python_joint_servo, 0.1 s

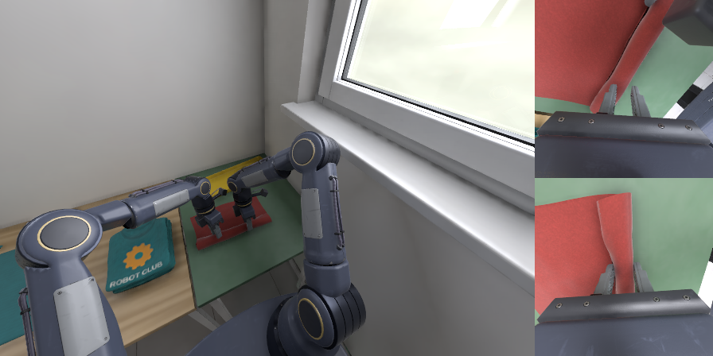R joints 4 44 12 96 -31 59 -58, 456 -167 27, -18 1 -98, -98 6 18, 32. L joints -10 61 29 77 -35 73 -18, 462 -36 54, -24 -3 -97, -91 -35 24, 24. Torso joints 453. Base. Camera 47 -40 693, 64 -35 -68, -47 -88 0
right.servo_j([0.064, 0.766, 0.214, 1.673, -0.548, 1.023, -1.005])
right.gripper.move(0.032)
left.servo_j([-0.179, 1.066, 0.505, 1.339, -0.607, 1.276, -0.316])
left.gripper.move(0.024)
torso.move(0.453)
base.move(0.000, 0.000, 0.000)

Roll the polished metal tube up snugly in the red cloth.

right.servo_j([0.086, 0.951, 0.231, 1.367, -0.426, 1.398, -1.128])
right.gripper.move(0.024)
left.servo_j([-0.279, 0.925, 0.371, 1.566, -0.682, 1.027, 0.117])
